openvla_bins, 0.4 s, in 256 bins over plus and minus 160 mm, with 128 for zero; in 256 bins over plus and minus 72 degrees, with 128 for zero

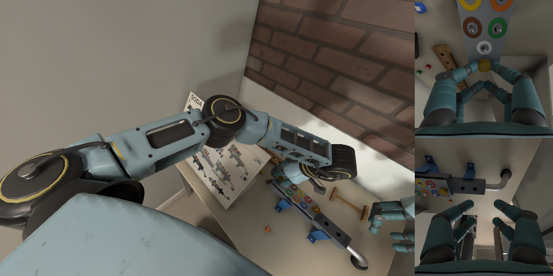R 458 241 374, -25 75 61, 69 58 -43, 33, tips 19 -24 131, 19 25 131, -19 24 131, -19 -24 131. L 268 137 556, -22 36 91, -77 51 -38, 16, tips 19 17 130, 19 -16 130, -19 -6 127, -19 7 127. Base. Camera 1498, 0 -61 -80

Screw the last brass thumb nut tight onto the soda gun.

128 128 128 128 128 128 75 128 128 128 128 128 128 128 128 128 128 128 128 136 127 128 128 169 182 3 128 128 128 128 128 128 128 128 128 128 128 128 128 128 128
